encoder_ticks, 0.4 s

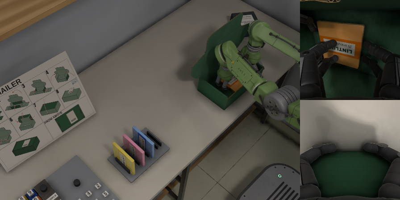R joints -9 8 27 62 41 -119 -132, 529 -124 0, 1 1 -100, -100 -3 -1, 48, tips 19 -32 131, 18 32 131, -18 33 130, -18 -32 130. L joints -14 0 55 35 52 -103 -44, 530 1 30, 0 -34 -94, -1 94 -34, 53, tips 18 35 147, 18 -34 147, -18 -34 146, -18 34 147. Torso joints 750. Base. Camera 23 961 1237, 44 -41 -80, -68 -73 0
1947,2135,2352,2757,2514,698,542,48,19,-32,131,18,32,131,-18,33,130,-18,-32,130,1891,2046,2675,2449,2636,877,1546,53,18,35,147,18,-34,147,-18,-34,146,-18,34,147,750,0,0,2048

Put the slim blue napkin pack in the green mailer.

1943,2142,2334,2746,2493,722,536,48,19,-32,131,18,33,131,-18,34,134,-18,-38,134,1904,2009,2823,2444,2667,699,1657,53,18,34,147,18,-35,147,-18,-34,146,-18,34,147,749,0,0,2048
